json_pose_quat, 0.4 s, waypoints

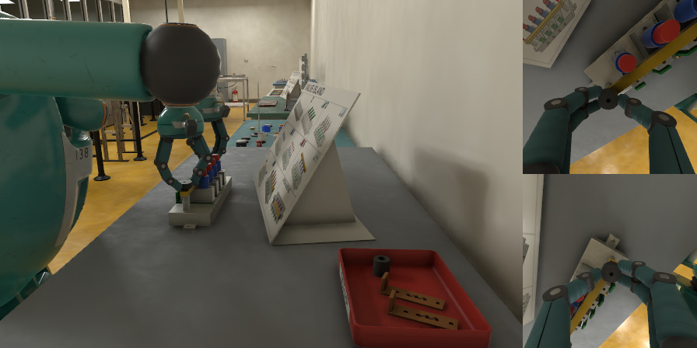R 338 -61 91, 1 1 -100, -96 -27 -1, 20, tips 0 -19 145, 12 19 146, -12 18 146. L 406 160 89, 0 -1 -100, -87 -50 0, 20, tips 0 18 145, 12 -18 146, -12 -19 146. Base. Camera 321 -855 317, 21 94 -27, 98 -22 -2
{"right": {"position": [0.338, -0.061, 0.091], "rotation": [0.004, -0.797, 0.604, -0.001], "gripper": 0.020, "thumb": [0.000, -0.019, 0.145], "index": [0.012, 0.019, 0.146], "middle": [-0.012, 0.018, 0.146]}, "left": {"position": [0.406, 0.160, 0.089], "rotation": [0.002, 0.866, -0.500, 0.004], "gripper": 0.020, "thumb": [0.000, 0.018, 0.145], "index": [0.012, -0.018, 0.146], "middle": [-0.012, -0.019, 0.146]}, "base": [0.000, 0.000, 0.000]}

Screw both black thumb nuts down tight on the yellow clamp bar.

{"right": {"position": [0.338, -0.063, 0.091], "rotation": [0.002, -0.452, 0.892, 0.002], "gripper": 0.006, "thumb": [0.000, -0.004, 0.139], "index": [0.012, 0.008, 0.142], "middle": [-0.012, 0.006, 0.142]}, "left": {"position": [0.406, 0.161, 0.090], "rotation": [0.001, 0.560, -0.829, 0.004], "gripper": 0.005, "thumb": [0.000, 0.003, 0.139], "index": [0.012, -0.006, 0.142], "middle": [-0.012, -0.007, 0.142]}}
